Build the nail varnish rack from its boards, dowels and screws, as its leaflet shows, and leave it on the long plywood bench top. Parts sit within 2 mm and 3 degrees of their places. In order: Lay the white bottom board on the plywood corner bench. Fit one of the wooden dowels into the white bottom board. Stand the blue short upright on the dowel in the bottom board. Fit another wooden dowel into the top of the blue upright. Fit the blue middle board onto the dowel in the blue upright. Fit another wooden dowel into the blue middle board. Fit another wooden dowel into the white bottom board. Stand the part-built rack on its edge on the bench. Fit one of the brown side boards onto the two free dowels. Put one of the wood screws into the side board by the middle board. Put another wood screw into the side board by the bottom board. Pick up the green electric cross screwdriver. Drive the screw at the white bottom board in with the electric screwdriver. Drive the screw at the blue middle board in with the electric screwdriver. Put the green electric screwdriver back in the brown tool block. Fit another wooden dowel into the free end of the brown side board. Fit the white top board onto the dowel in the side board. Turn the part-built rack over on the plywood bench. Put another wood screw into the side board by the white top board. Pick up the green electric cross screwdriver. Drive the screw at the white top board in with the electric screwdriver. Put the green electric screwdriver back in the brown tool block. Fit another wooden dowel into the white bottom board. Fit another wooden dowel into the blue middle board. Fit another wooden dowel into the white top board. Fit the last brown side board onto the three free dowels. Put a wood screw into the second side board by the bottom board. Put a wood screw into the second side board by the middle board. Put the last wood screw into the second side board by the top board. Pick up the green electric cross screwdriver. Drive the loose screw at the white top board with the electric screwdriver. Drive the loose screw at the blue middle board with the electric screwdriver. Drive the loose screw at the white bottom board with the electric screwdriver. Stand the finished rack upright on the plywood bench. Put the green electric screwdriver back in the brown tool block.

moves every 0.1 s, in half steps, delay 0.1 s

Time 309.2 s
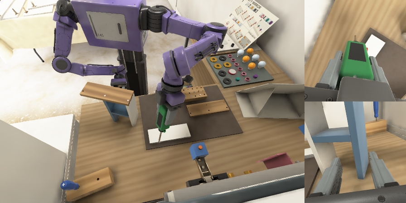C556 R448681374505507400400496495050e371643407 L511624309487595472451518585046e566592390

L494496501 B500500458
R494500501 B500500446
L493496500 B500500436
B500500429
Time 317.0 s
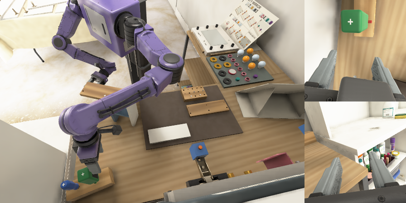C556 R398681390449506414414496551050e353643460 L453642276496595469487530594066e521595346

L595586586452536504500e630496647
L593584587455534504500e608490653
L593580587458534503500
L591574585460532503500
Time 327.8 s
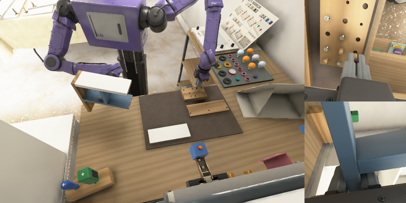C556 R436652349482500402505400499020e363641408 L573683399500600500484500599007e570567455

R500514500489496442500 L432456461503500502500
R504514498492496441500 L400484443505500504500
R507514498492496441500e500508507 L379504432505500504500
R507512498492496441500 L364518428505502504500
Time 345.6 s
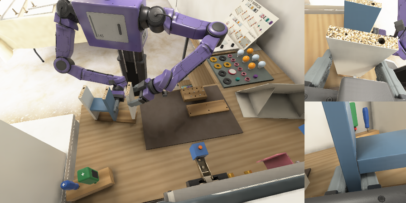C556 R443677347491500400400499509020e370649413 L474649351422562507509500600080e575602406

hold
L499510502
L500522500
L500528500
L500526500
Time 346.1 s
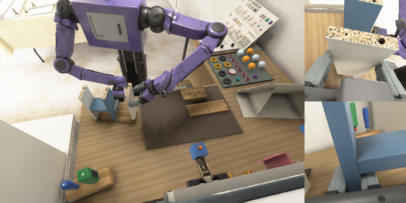C556 R443677347491500400400499509020e370649413 L474651351422562507509500600080e575602406

L502524501
L502522501
hold
L499506502498500499500
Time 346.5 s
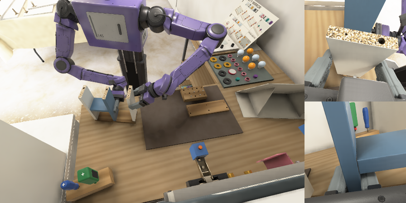C556 R443677347491500400400499509020e370649413 L474655351421561507509500600080e575603406

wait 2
L502502501
hold
L502506501
L500514500
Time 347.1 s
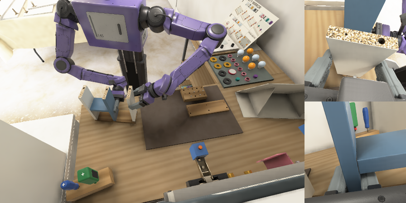C556 R443677347491500400400499509020e370649413 L474655351421561507509500600080e574603406

L500522500
L500528500
L502530501
L502534501
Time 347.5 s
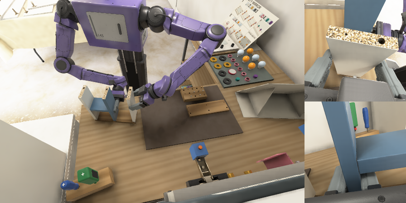C556 R443677347491500400400499509020e370649413 L474657351421561507509500600080e574604405

L502532501
hold
L502524501
hold
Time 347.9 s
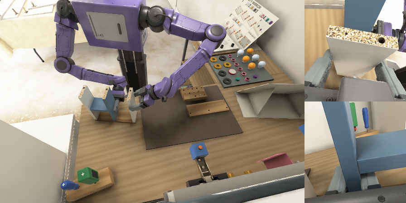C556 R443677348490500400400499510020e370649413 L474659351421560507509500600080e574605405

hold
L502512501
L502502501
L502500501
L502500501501500496514
hold
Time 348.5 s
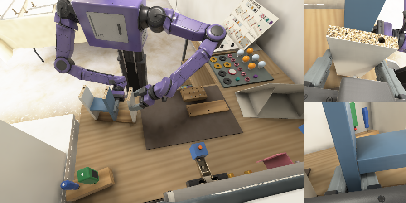C556 R443677348491500400400499509020e370650413 L473659351421561507509500600080e574604405

hold
L500500500498500499500
hold
hold
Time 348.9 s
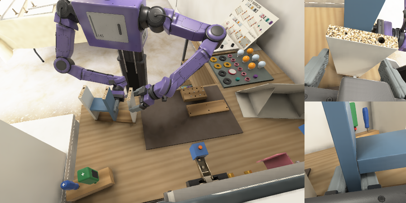C556 R443677347491500400400499509020e370649413 L474659351422562507509500600094e574604405

L503496500
L516480499
L532462497
L551446498
L566438502501500496500
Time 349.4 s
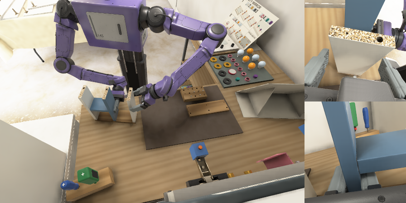C556 R443677347491500400400499509020e370649413 L476656351422562507509500600094e575603407

L593440512501498488500
L620448523501494478500e519424584
L642470537501492468500e515410601
L654492551501490458500e503402607
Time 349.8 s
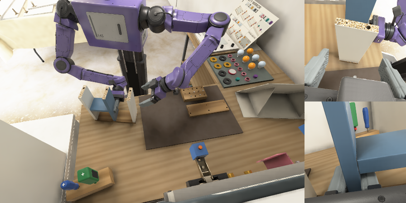C556 R443677347491500400400499509020e370649413 L490647352425566505507500600094e578593417

L657514560503488450500e491404606
L658530566502486444460e480408600
L657542570503486442460e470414590
L657550570503486442460e464418578
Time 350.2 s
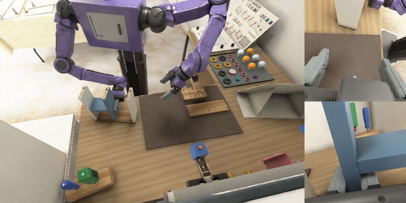C556 R443677347491500400400499509020e370650413 L516647361444583501499498600094e578577435

L656560572503486442460e460426560
L650568570503486442464e462434541
L641584568504486445500e471448518
L626596562503488452500e483466492
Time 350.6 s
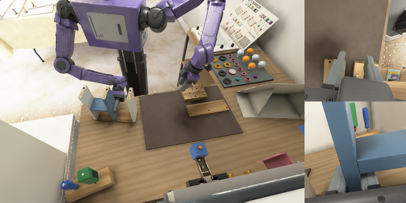C556 R443677347491500400400499509020e370650413 L542656373474597499490498600021e571565446

L598606549502492464500e501490468
L569610534502496474500e515512454
L537598520501498486500e522526451
L517578510
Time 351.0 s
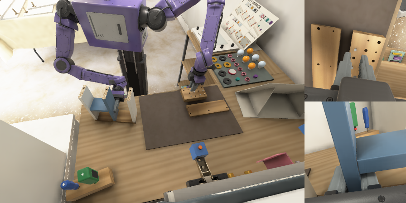C556 R443677347491500400400499509020e370649413 L560673381496600500484500599018e570562443

L504548505
L500524503500500497500
hold
hold
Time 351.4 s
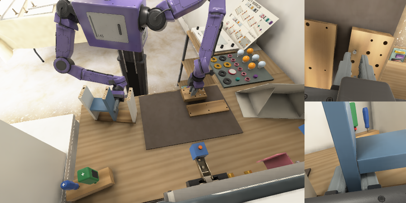C556 R443677347491500400400499509020e370649413 L562683382499600500484500599018e573566438

hold
L500512500
L500526500
L501536498
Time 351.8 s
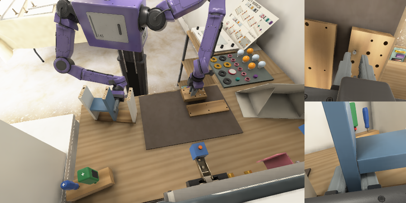C556 R443677347491500400400499509020e370650413 L562684382500600500484500599018e573566437

L500536500
L500532500
L499528502
L500518500
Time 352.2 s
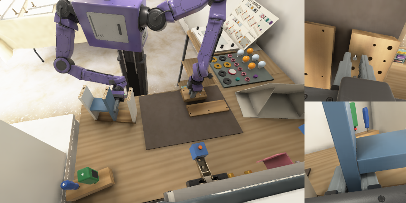C556 R443677347491500400400499509020e370650413 L562690382500600500484500599018e575570434

hold
hold
hold
L502500501500502500482
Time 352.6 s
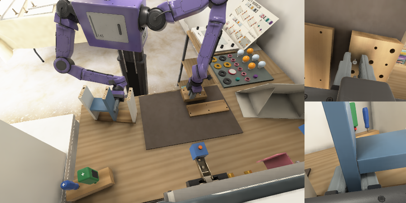C556 R443677347491500400400499509020e370650413 L562692382500600500484500599018e576572433

hold
hold
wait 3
R500486500
R500472500501500506500
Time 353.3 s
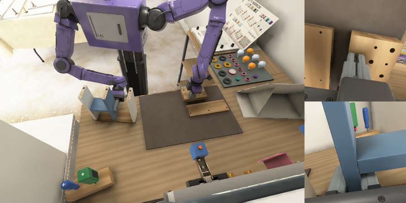C556 R443677347491500400400499509020e370650413 L562692382500600500485500599006e576572433

R494446501502500524500
R490424503503500540500
R486414502504500555500
R486418502503500560500
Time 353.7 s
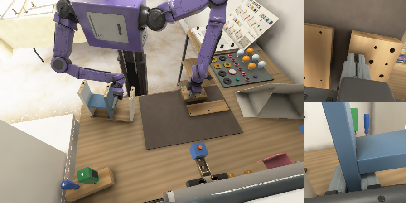C556 R442669348491501400402483509020e367647412 L562692382500600500485500599006e576572433

R484434501503500560500e476480492
R487452500503500560500e481486496
R486468499503500560500
R487478500505500561500
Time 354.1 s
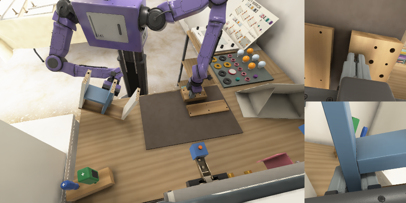C556 R440659348491500400414449508020e363644410 L562692382500600500485500599006e576572433

R489482502505500561500
R489484502505500561500
R490484503505500561500
R490482503505500561500e490490497
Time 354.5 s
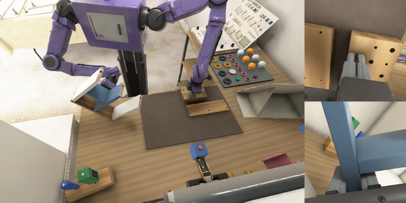C556 R438657348491500400438421506020e361641409 L562692382500600500485500599007e576572433

R493482502505500561500
R494482501505500561500
R496480502505500561500
R497480500505500561500
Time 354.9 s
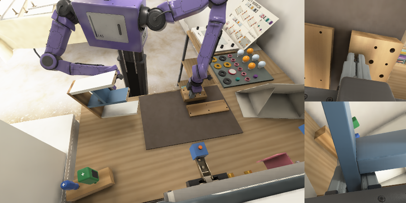C556 R436654348491500400471404503020e359639408 L562692382500600500485500599007e576572433

R499480502505500561500
R500480500505500561500e499490494
R502480501504500558500
R502480501504500558500
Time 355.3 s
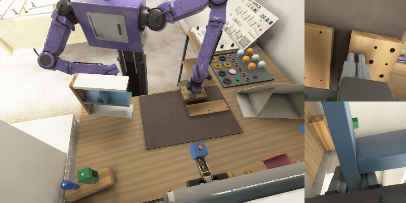C556 R436652348492499400508400500020e358637406 L562692382500600500485500599007e576572433

R504480501504500558500
R504480501504500558500
R507480500503500560500
R509482502505500561500
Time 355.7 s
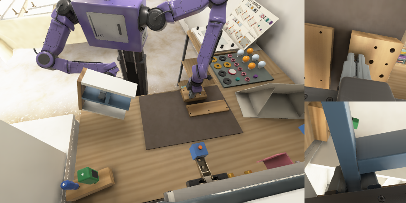C556 R437649348492499400542409497020e358634405 L562692382500600500485500599007e576572433

R510482500505500561500
R513484500506500559500e511490488
R513486500506500559500
R513490500505500561500
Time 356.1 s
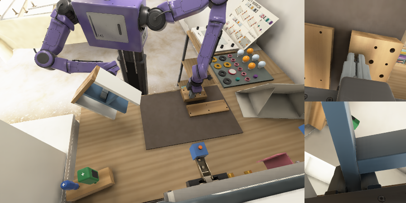C556 R438647348492499400572431495020e360631402 L562692382500600500485500599007e576572433

R514510501505500561500
R514532501505500561500
R514550501504500558500e525512496
R514560501506500559500 Le499496494
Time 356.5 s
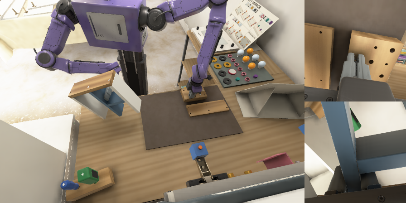C556 R441650347492499400592462493020e363630400 L562692382500600500485500599007e576572433

R514570501506500559500
R514572501505500556500
R512560501503500540500
R507538500
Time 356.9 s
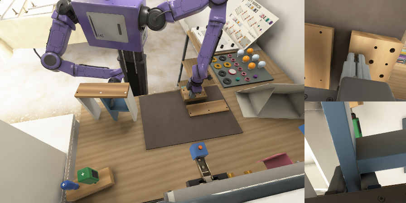C556 R443662347493499400600497493020e367633400 L562692382500600500485500599007e576571433

R502520501
R500512503
R500506503
R500502503500500500500
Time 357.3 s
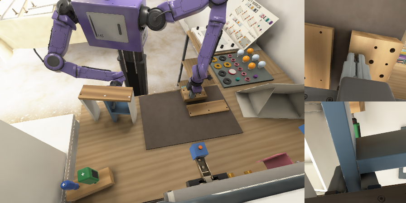C556 R444666347493499400600501493020e370634400 L562692382500600500485500599007e576571433

hold
hold
R500498500500500503530 L499476502
R500496500 L499452502
R499496502 L496426499500498500500
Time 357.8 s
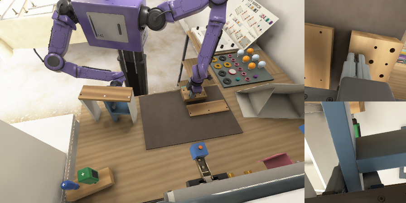C556 R444666347493499400600500493041e370634400 L562692382500600500485500599007e576571433

R499498504500500500500 L485414496500496503500e476454539
R499498522 L458404489505490506500e478460533
R502500541 L431402479512482511500e486474522
R505500561 L400406467515474516500e497496500
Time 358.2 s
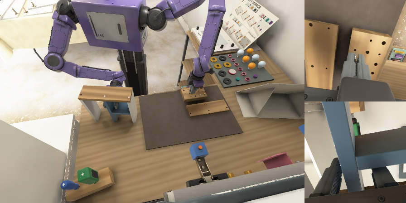C556 R444666348493499400600501493050e370634400 L560678382499600500482499598007e572564440

R507500570 L378412463519466522500e508514483
R508500573 L366414462521464526500e517528470
R509502574501500498500 L363412463521462528500e520538463
R526504572511498498500 L365406464521462528500e528558463
